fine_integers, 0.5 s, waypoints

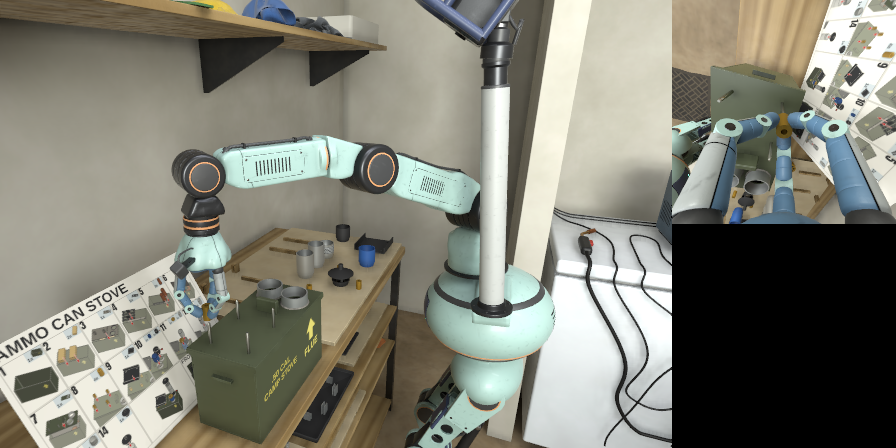R 405 569 253, 2 5 -100, 97 -26 0, 12, tips 0 -14 146, 11 7 146, -12 7 147. Base. Camera -66 1107 659, 35 -87 -34, -93 -37 0
40484,56934,25265,-24685,-18911,-719,1199,0,-1437,14577,1149,676,14595,-1241,707,14665,0,0,0

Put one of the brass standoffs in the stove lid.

40505,56872,24071,-24699,-18934,-655,0,0,-837,14277,349,377,14294,-141,7,14065,-20,2,0
